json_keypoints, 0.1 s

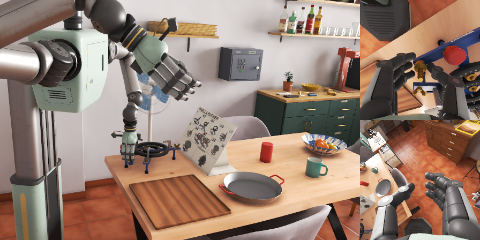R 495 -411 642, 79 9 -60, -4 -98 -19, 22, tips 0 -20 144, 23 19 147, 0 19 147, -23 19 147. L 173 383 88, 1 0 -100, 4 100 0, 30, tips 0 24 144, 23 -17 145, 0 -24 147, -23 -17 145. Base. Camera 538 -1171 789, -7 95 -29, 99 10 6
{"right": {"points": [400.1, -421.7, 714.3, 496.0, -390.6, 645.9, 494.4, -431.5, 637.8], "thumb": [0.0, -20.4, 144.3], "index": [23.0, 19.0, 146.5], "middle": [0.0, 19.0, 146.5], "ring": [-23.0, 19.0, 146.5]}, "left": {"points": [171.4, 382.3, 208.4, 173.9, 408.0, 88.5, 172.0, 357.6, 88.3], "thumb": [0.0, 24.0, 144.3], "index": [23.0, -17.5, 144.8], "middle": [0.0, -24.2, 147.1], "ring": [-23.0, -17.2, 145.1]}, "base": [0.0, 0.0, 0.000]}

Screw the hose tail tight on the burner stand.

{"right": {"points": [399.9, -421.8, 714.2, 495.8, -390.6, 646.0, 494.2, -431.6, 637.9], "thumb": [0.0, -20.2, 144.4], "index": [23.0, 19.3, 147.1], "middle": [0.0, 19.3, 147.1], "ring": [-23.0, 19.3, 147.1]}, "left": {"points": [167.3, 382.5, 210.0, 169.7, 409.1, 90.1, 167.8, 357.1, 89.8], "thumb": [0.0, 25.0, 145.3], "index": [23.0, -22.4, 146.1], "middle": [0.0, -24.5, 147.1], "ring": [-23.0, -22.0, 146.2]}}
